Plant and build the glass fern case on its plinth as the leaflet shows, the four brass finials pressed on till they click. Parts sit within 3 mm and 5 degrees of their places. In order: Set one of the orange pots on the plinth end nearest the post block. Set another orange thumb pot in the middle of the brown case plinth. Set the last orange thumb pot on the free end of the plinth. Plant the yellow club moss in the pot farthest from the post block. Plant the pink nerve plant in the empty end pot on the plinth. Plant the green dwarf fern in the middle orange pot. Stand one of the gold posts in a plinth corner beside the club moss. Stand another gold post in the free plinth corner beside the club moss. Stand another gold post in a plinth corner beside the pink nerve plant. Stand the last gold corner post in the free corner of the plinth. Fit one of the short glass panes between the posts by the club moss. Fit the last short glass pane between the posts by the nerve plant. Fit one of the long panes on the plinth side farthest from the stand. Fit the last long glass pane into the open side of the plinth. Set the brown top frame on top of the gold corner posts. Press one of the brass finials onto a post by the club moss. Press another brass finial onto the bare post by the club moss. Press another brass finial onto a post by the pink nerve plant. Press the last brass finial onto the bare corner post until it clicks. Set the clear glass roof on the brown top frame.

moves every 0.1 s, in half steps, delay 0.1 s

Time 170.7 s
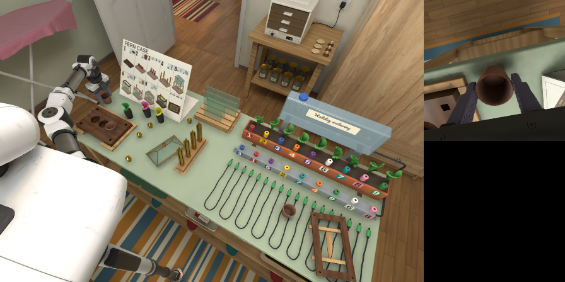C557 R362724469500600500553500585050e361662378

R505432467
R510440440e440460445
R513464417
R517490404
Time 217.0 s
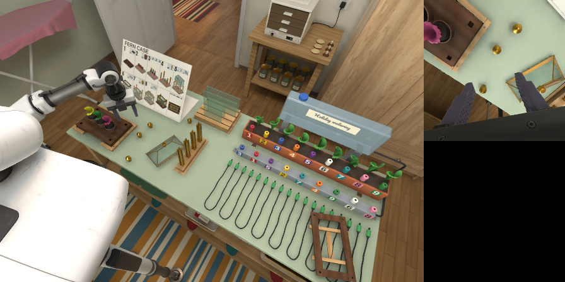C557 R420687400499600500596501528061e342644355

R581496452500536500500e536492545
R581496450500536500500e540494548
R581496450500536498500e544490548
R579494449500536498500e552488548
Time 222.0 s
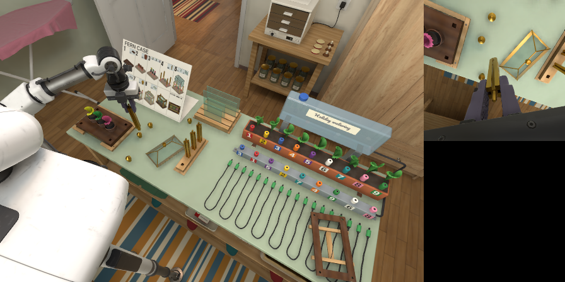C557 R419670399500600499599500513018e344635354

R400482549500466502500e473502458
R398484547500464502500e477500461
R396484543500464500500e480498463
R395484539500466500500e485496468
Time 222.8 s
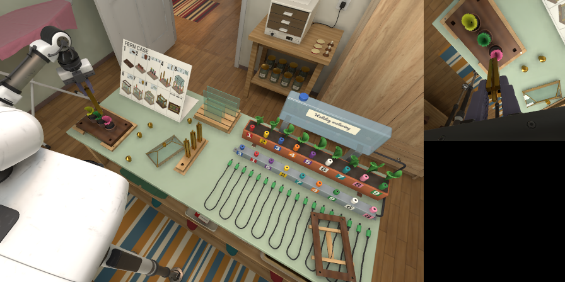C557 R375663417501600499580500560018e337635340

R391486530500466502500e498494490
R393490527502466502500e499496494
R397504525502466502500e497502496
R414540518500472500500e491518495
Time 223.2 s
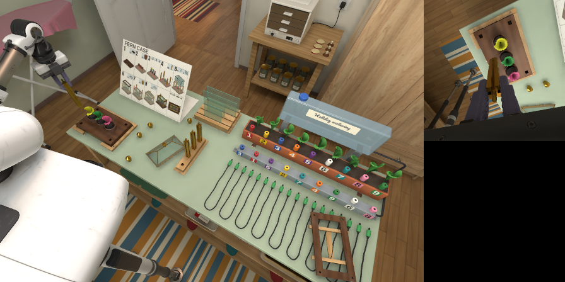C557 R352662422500600499562500578018e337634339

R437576514500480500500e485536494
R459600511500488502500e480550491
R477604506500492502500e480554491
R488590502500496500500e484548490
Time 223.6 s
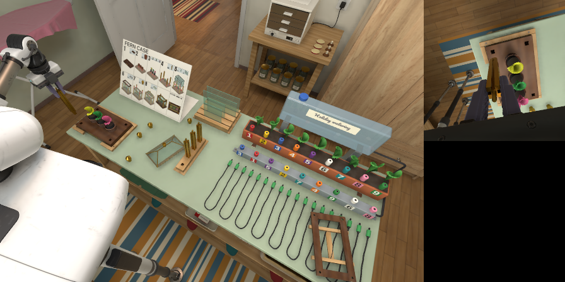C557 R342681424500600499553501585018e333644337

R494568501e491532491
R496538501
hold
hold
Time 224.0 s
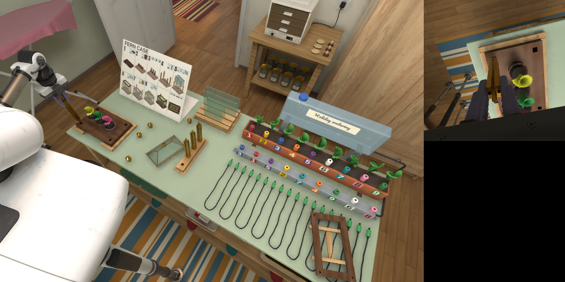C557 R341691424500600499553500585018e332648336

hold
hold
R502502498
R502508498
R500518498
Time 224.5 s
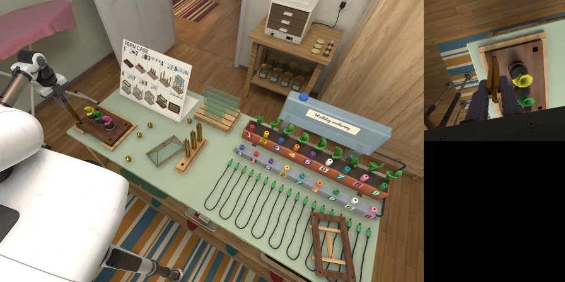C557 R341691424500600499553500585018e331649336

R500524500
R500528500
R502526500
R500516500
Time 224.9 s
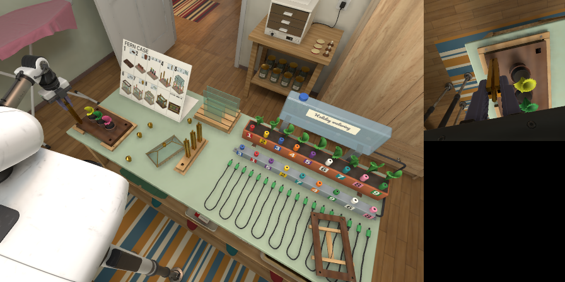C557 R341697424500600499553500585018e331652335

R500506500
hold
hold
R500500500500498500516
hold
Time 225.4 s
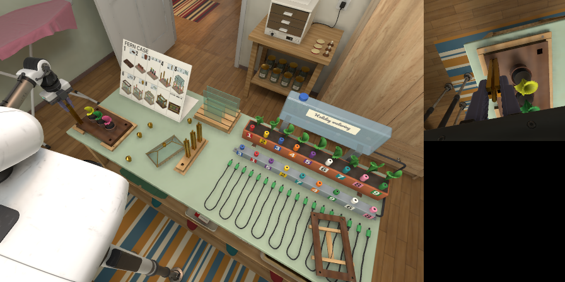C557 R341698424500600499552500585018e331653335

R500498500500500500500
hold
R500494500
R504468497500502500500
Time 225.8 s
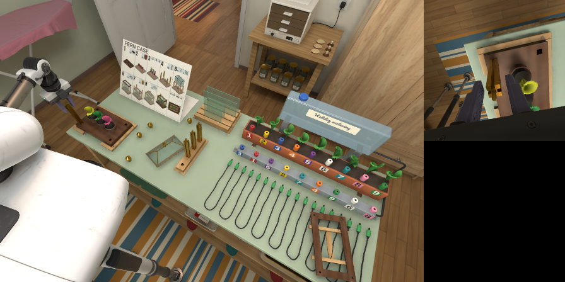C557 R341697424500600499552500585034e331652335

R512434496500504500500e506464501
R529412491500508500500e510448500
R546412484500516500500e515428492
R573442474500524500500e512440486
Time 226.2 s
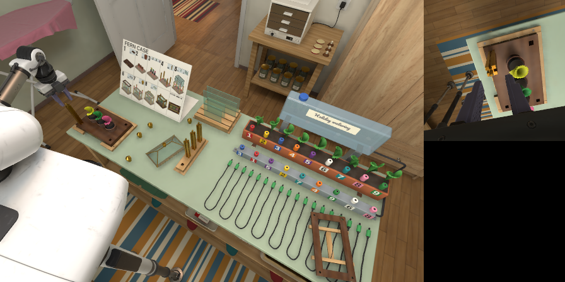C557 R347681422500600499558500582034e333642335

R594476465500530500500e504470485
R605498463500534500500e499494492
R605506463500536500500e500500500
R607506460500536498500e501504506
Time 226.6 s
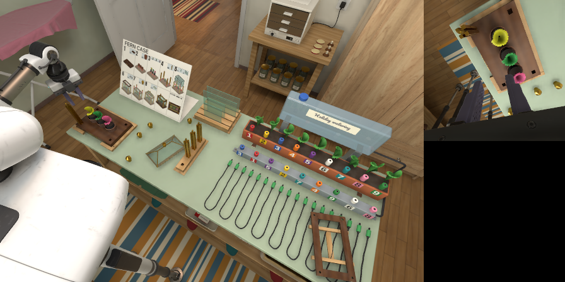C557 R370679414499600500578501563034e333638333

R607506460498536498500e504502513
R607506460498534498500e508500523
R607508462500534500500e511500529
R607508462500536500500e514498534
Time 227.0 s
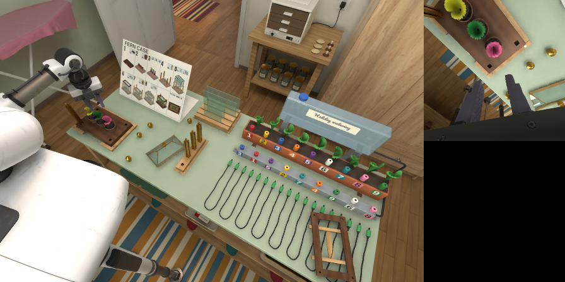C557 R390680406499600499590501544034e335638337

R605506463500536498500e519496540
R605506463500534498500e524496547
R607506460500534498500e531494554
R607506460500536500500e538492561
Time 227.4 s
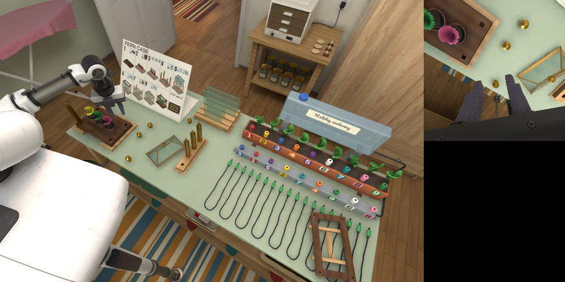C557 R413681398499600500598501519034e340636347

R607506460500536500500e545490564
R605506463500534498500e550504573
R605506463498534498500
R605506463498534500500
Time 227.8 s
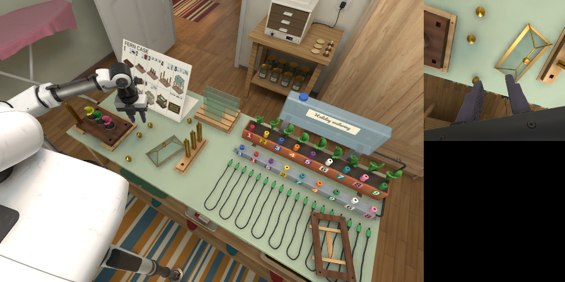C557 R436682390499600500600501493034e351636362

R607506460500534500500e578490570
R607506460500536498500e583486564
R605506461500536498500e591488560
R605506463500534498500e596492557
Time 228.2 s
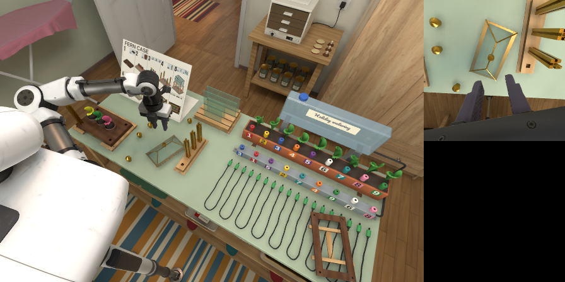C557 R458684382499600500595501468034e369633377

R603506463500534498500e599494551
R588504468500528500500e589494538
R565504477500522500500e569496525
R537502488
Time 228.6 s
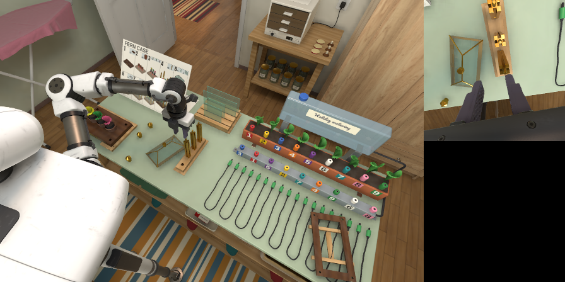C557 R477685375498600500586501448034e388632386

R512500496500504498500
hold
hold
R500514500
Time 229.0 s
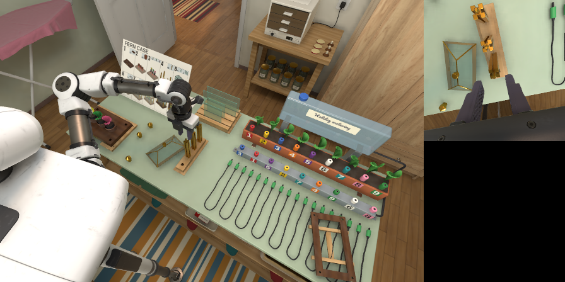C557 R478685375499600500585500447034e389632386

R500526500
R500534500
R500536500
R500538500e499510504
